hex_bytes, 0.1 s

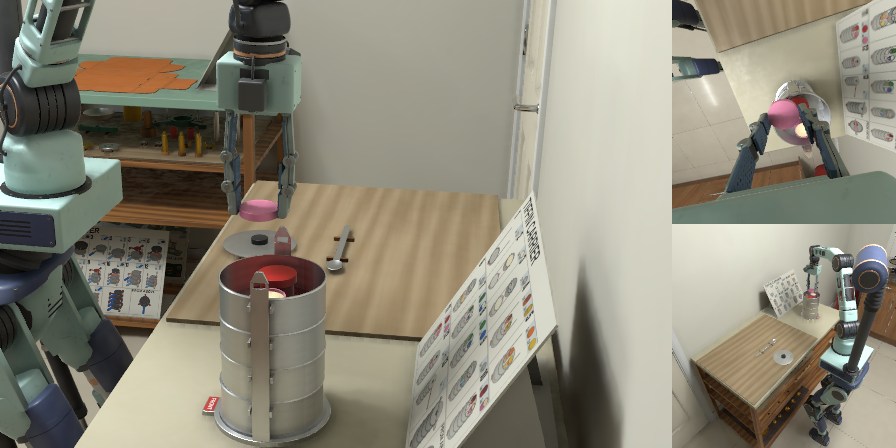R -91 415 1166, -1 100 2, 99 2 -13, 50. Base. Camera 1552, 1 36 93, 100 -2 0

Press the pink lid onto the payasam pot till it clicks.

73B850859800800800B63800800800
